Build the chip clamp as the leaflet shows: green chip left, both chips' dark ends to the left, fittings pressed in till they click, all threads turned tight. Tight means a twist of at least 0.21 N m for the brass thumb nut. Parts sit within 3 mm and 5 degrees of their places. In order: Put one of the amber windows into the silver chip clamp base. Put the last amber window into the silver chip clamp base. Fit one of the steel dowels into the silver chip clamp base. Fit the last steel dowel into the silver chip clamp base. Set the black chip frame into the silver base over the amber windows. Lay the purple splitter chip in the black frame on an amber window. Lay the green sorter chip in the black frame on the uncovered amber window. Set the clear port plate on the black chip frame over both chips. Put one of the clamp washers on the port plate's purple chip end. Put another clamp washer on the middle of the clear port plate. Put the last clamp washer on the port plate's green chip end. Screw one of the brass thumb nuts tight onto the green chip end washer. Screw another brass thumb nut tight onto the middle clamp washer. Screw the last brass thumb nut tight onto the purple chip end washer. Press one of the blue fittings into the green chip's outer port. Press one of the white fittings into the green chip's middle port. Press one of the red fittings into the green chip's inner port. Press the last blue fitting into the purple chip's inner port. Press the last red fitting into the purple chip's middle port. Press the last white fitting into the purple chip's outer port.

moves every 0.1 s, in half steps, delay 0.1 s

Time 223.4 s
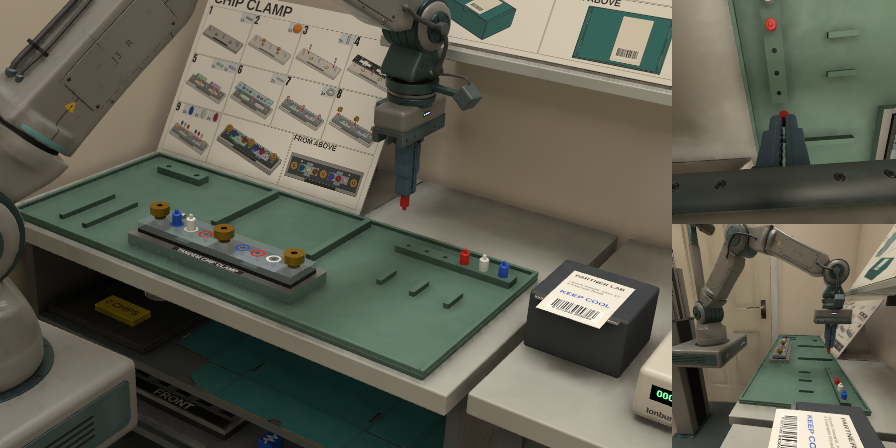C525 R525633563501600500443501418003e467542507

R406496485
R398498483
R395498484e446456475
R395500484
R395500484
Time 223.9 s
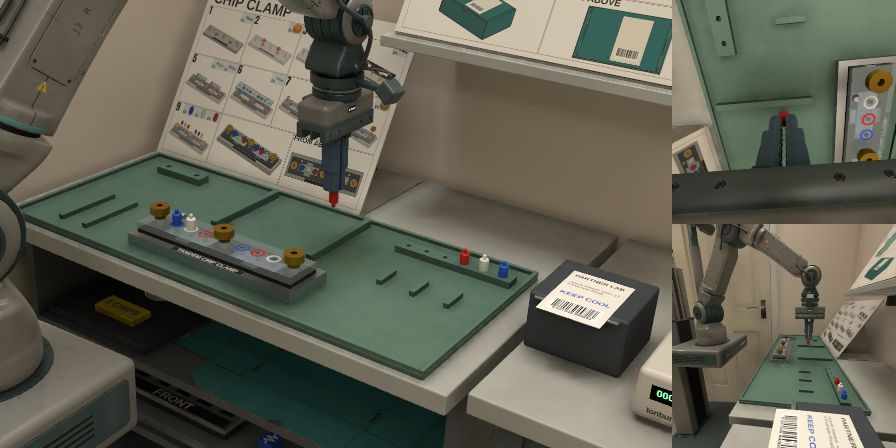C525 R499632559501600500443501418003e452529501

R395500487
R396500485
R396500485
R401500486
R417510488
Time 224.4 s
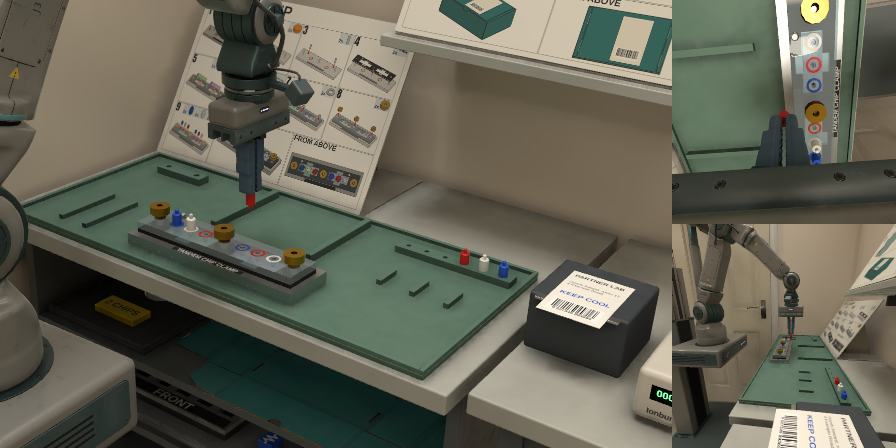C525 R471632555501600500443501418004e436520496

R437520491500500503500
R464534495
R484542498
R496532499
R498514499
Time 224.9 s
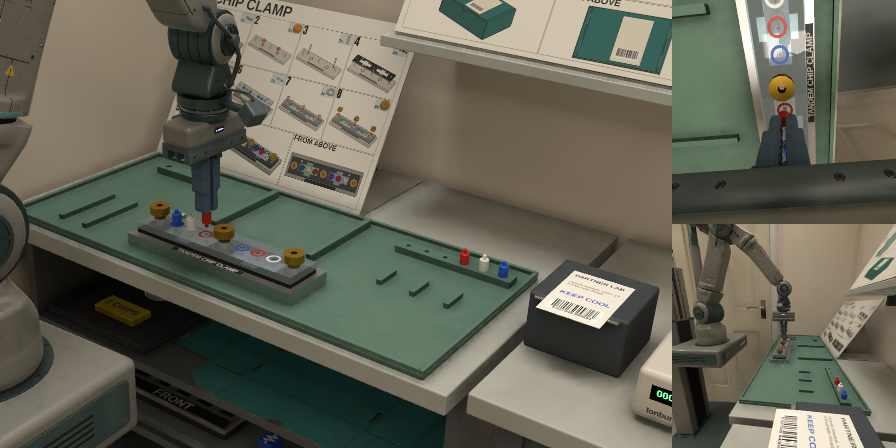C525 R460638554500600500443500418004e432519496

R500502500
hold
hold
hold
R500502500
R500506500
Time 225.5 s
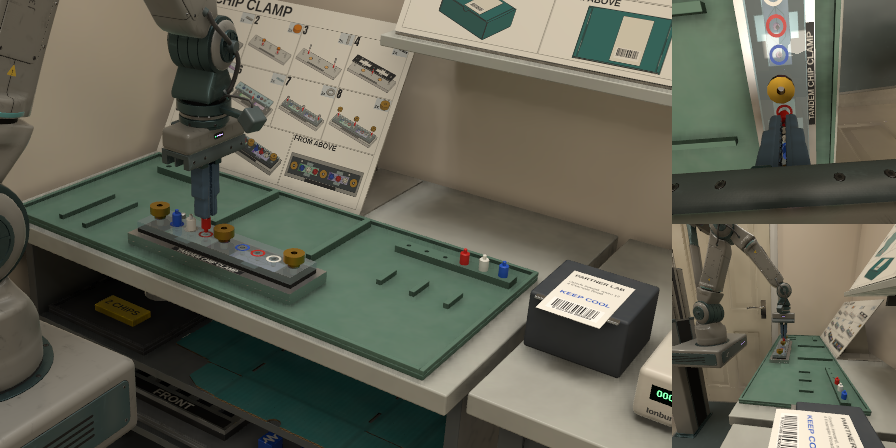C525 R460640554500600500443500418004e433520497

R500512500
R500514500
R500510500
hold
hold
R501512498
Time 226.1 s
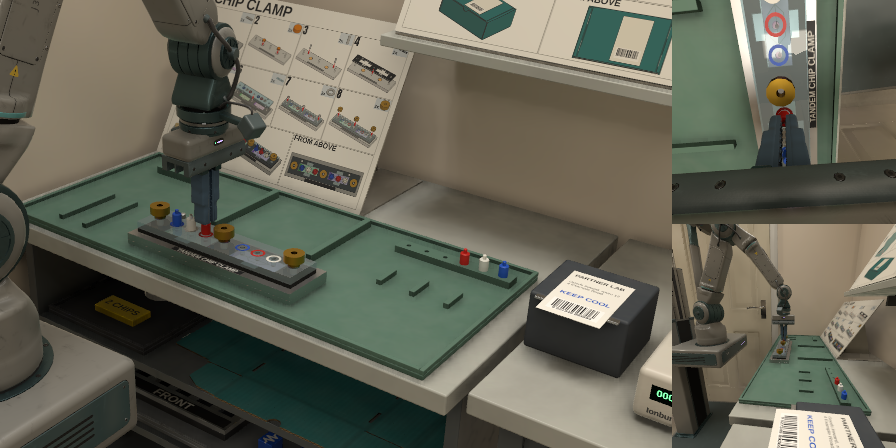C525 R460642554500600500443500418004e434520498

R501520498
R501528498
R500534500
hold
hold
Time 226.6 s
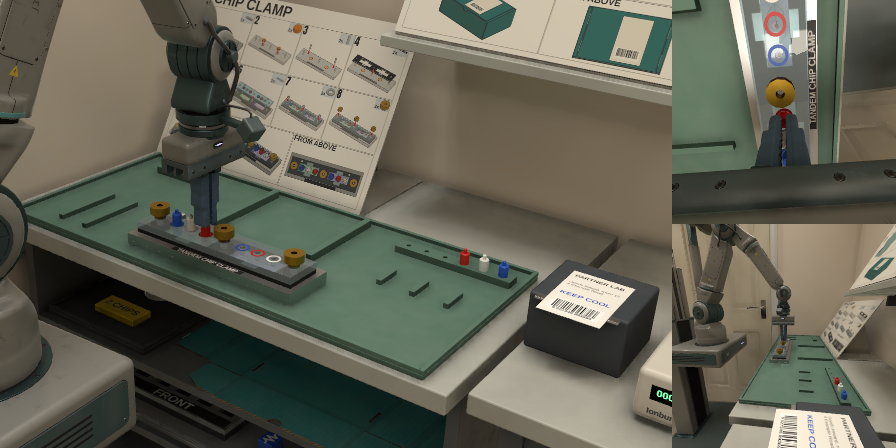C525 R459643554500600501443501418004e435521499

R501522498
R501512498
R501504498
R500496500
hold
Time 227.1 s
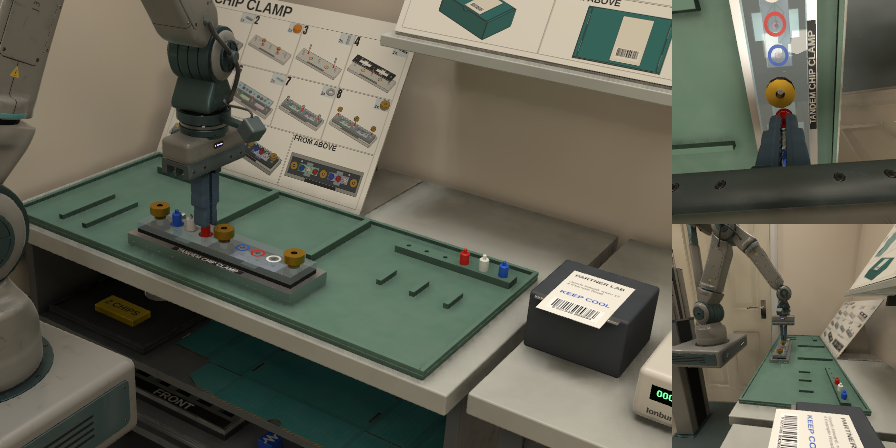C525 R459643554500600500443500418004e434521498

R500494500
hold
hold
R501494498500500500511
hold
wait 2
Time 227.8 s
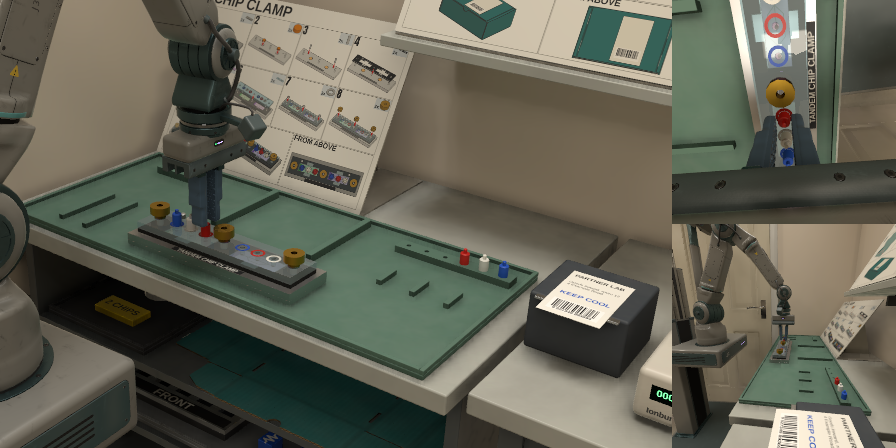C525 R460643554500600500443500418015e434520498

hold
hold
R503484500498500499503
R510470500
R530474497
R555490493
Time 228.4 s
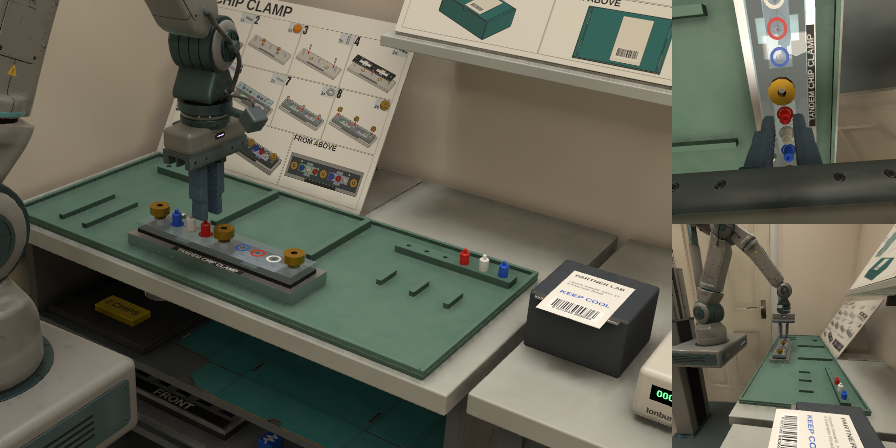C525 R460639554500600499443500418018e433520497

R582498491e541512498
R598500489
R608500489
R608502489
R608500489
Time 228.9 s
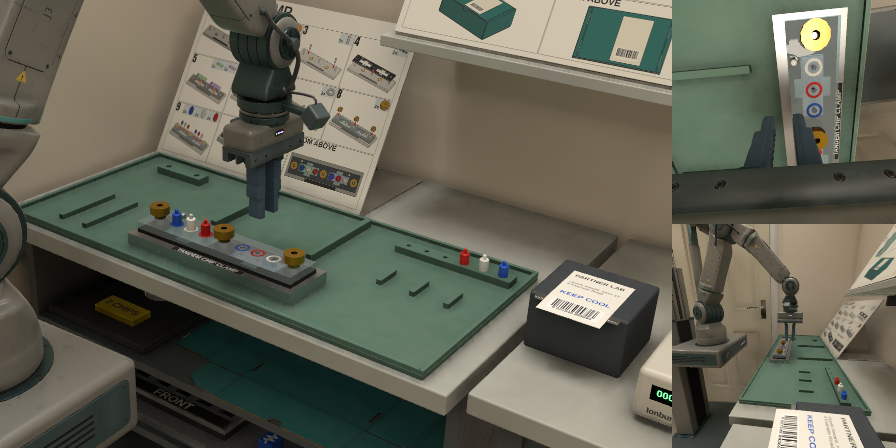C525 R482638551500600499443499418018e442523497

R608500489
R608500489
R607502487
R607502487
R608500489e561542498
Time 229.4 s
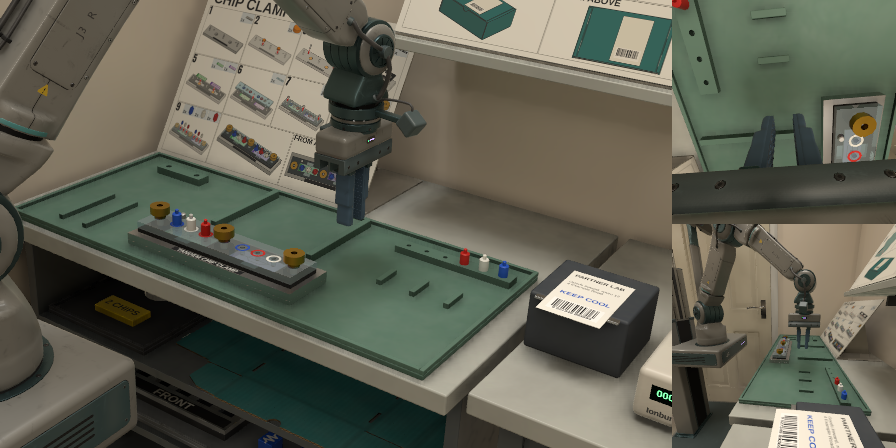C525 R511638548500600500443499418018e457531498

R608500489
R608500489
R607502490
R604502491
R597504490
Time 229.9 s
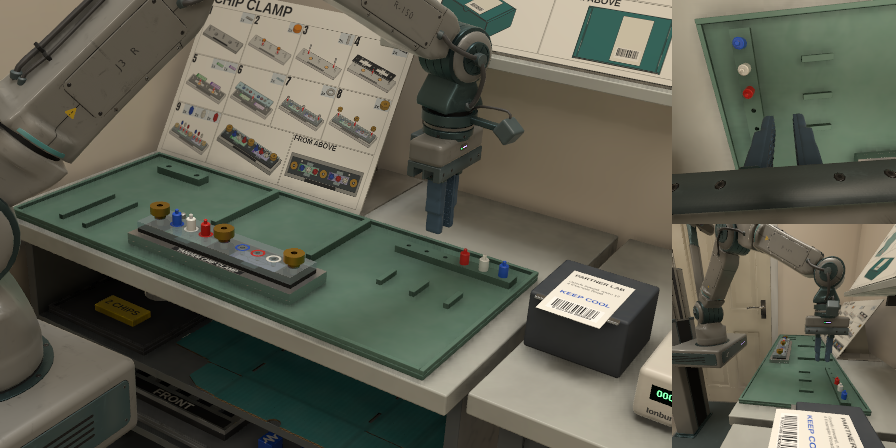C525 R537638545500600500443499418018e473544499

R586508492
R559522494
R532532497
R513526500
hold
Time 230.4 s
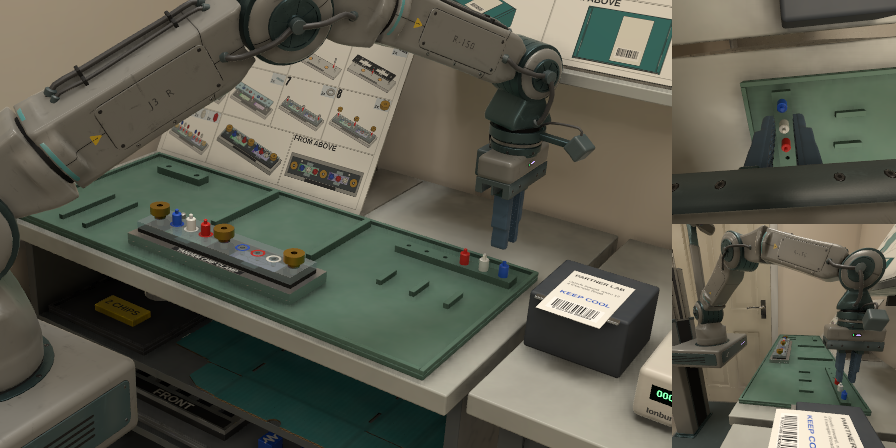C525 R558641543499600500443500418018e485559501

R499502502
hold
hold
R500500500
R500502500
R501512498
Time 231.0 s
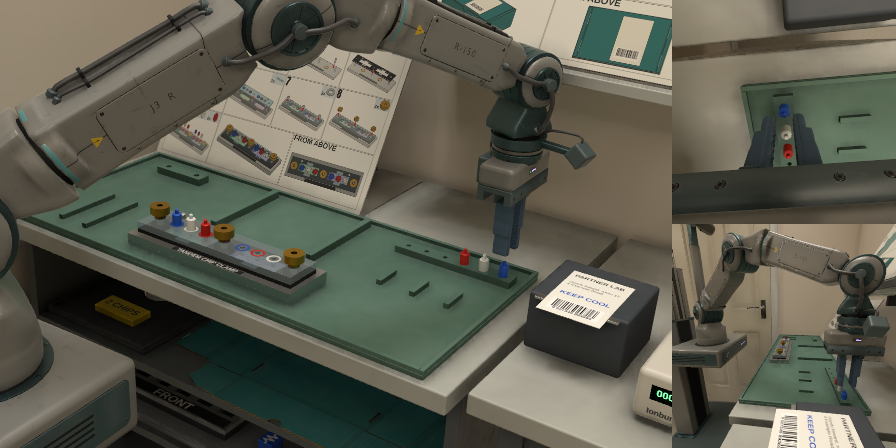C525 R559644543500600500443500418018e485560501

R501520498
R501524498
R500522500
R500514500
hold
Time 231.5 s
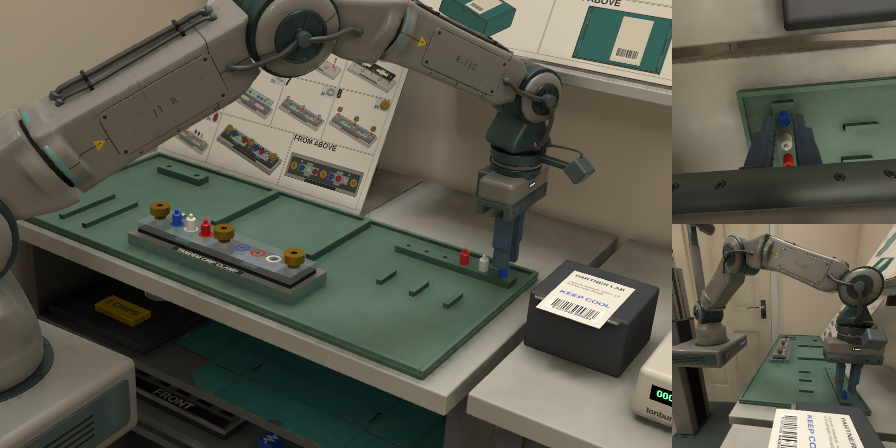C525 R559649543500600500443500418018e486562502

hold
R500500500500500500482
hold
hold
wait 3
R500472500
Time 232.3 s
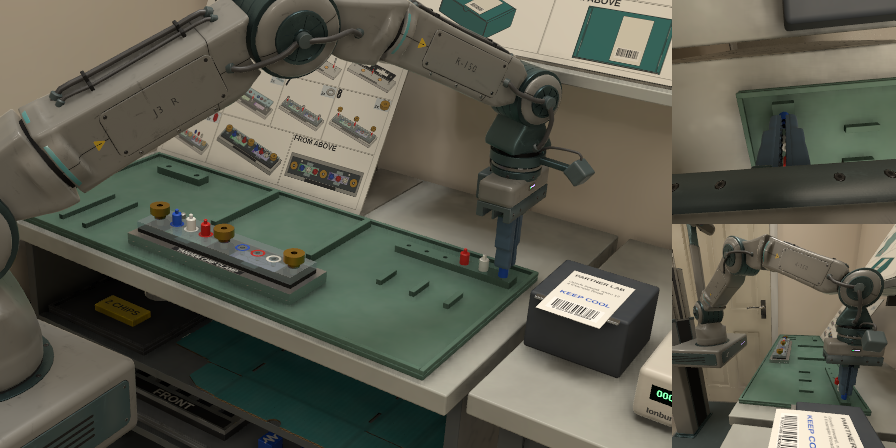C525 R559649543500600500443500418003e486562502

R499446502
R494428501
R486434499e484468488
R466450499
R440472500
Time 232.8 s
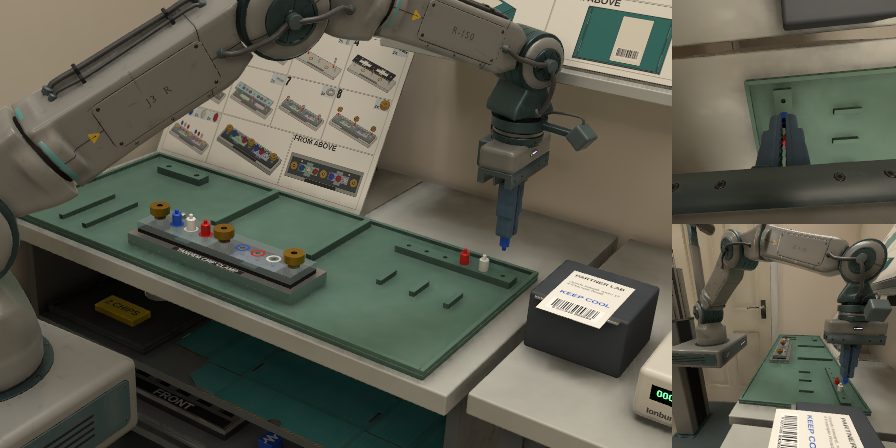C525 R558636543500600500443500418003e483557500

R414490501
R399498502
R392500501
R390498503
R392498501
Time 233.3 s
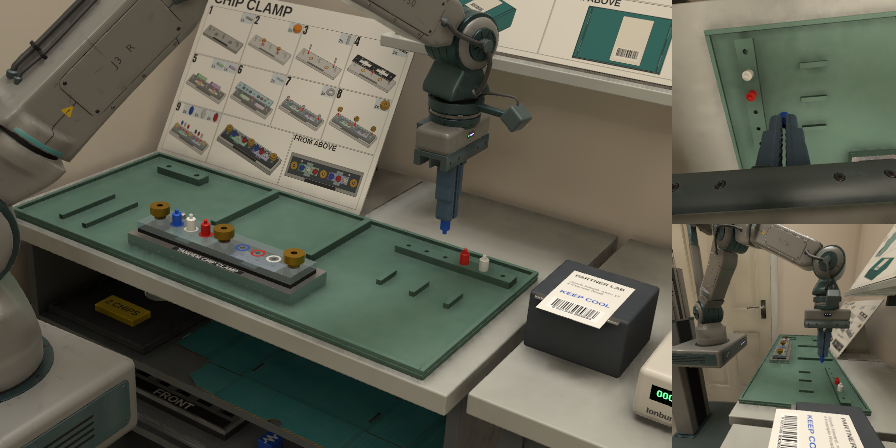C525 R535633544501600500443500418003e469539497

R392500501
R392500501e443456483
R392498501e443460483
R393498500
R393500503502500501500
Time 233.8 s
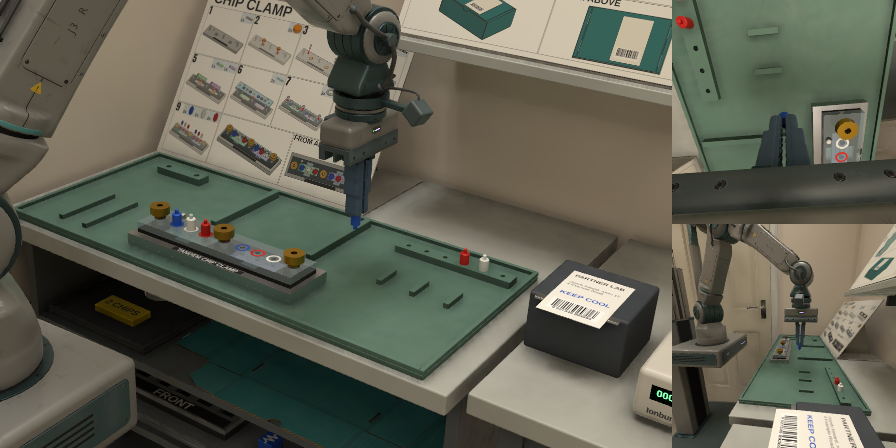C525 R509633544501600500443500418003e452526494

R393500503
R396500502
R409506502
R427516501
R456530502
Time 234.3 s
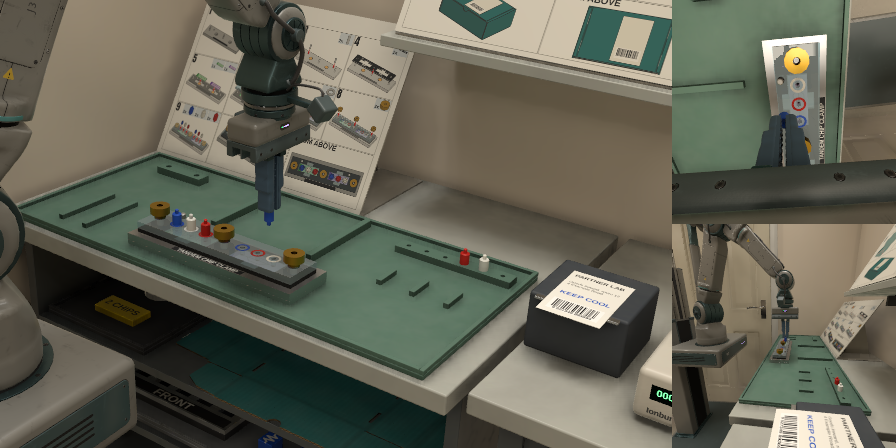C525 R479633544501600500443501418003e437519491

R477538500
R493530500
R498514499
R502504501
hold
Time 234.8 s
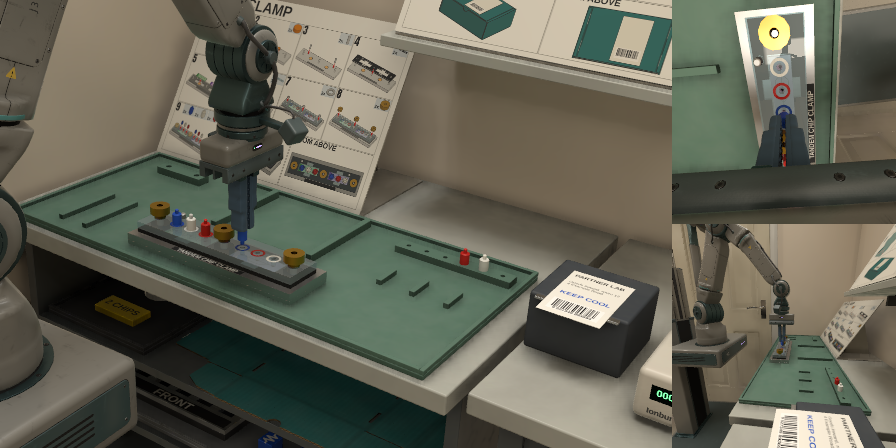C525 R473640544500600500443500418003e437520493

hold
hold
R498500499
R498504499
R500510500
R500514500
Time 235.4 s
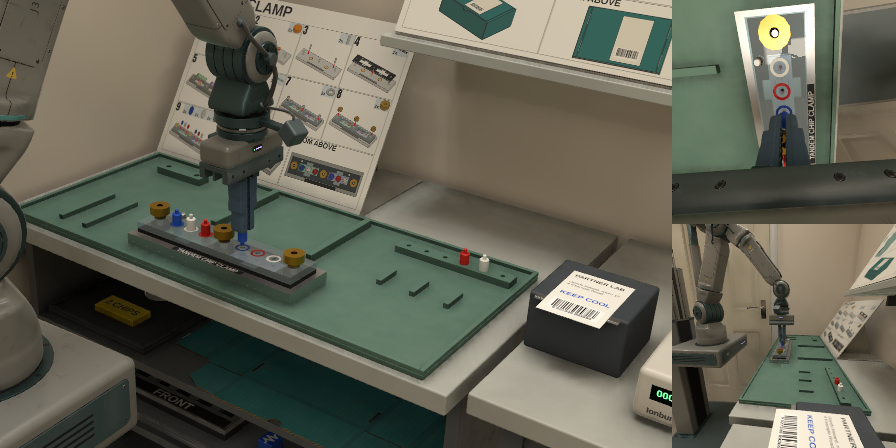C525 R473641545500600500443500418003e437520493

hold
hold
R500500500
hold
R500502500
R500508500
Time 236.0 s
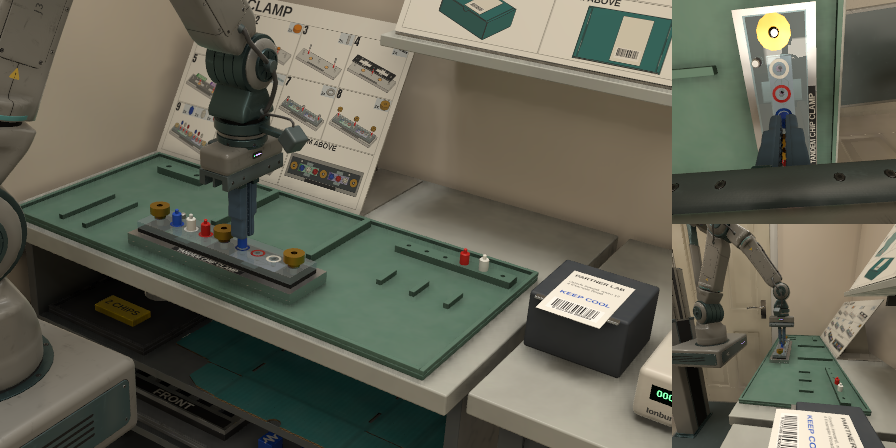C525 R473643545500600500443500418003e438520494

R500516500
R500522500
R500528500
hold
R498528499
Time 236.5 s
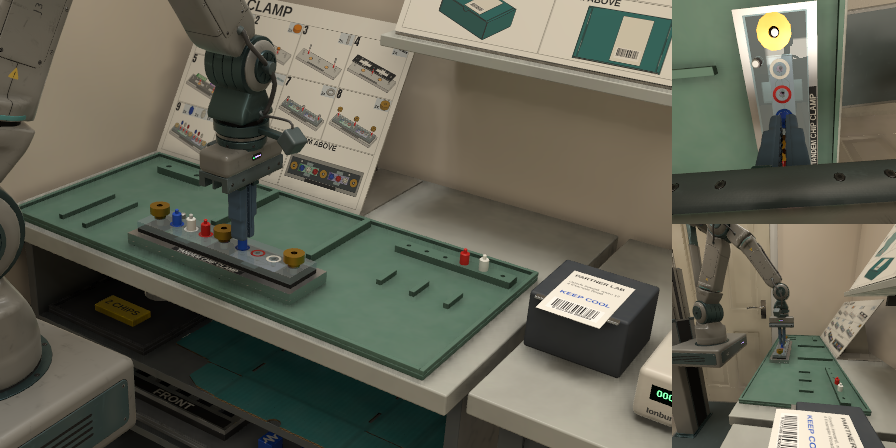C525 R473643545501600501443501418003e439521495

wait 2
R498520499
R498512499
R500504500
R500496500
hold
